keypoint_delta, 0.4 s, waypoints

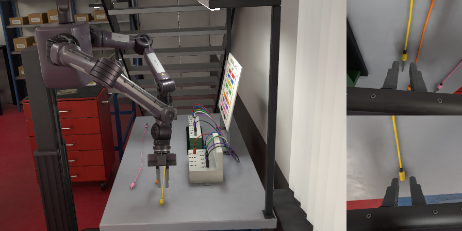R -75 719 1300, -1 91 -42, 100 0 -1, 19. L -67 720 1956, 1 91 42, -100 0 1, 19. Base. Camera 1630, -2 32 95, 100 5 0

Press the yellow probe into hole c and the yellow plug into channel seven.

R493545471500499501500499500 L500544527501498502501498502 B500500500
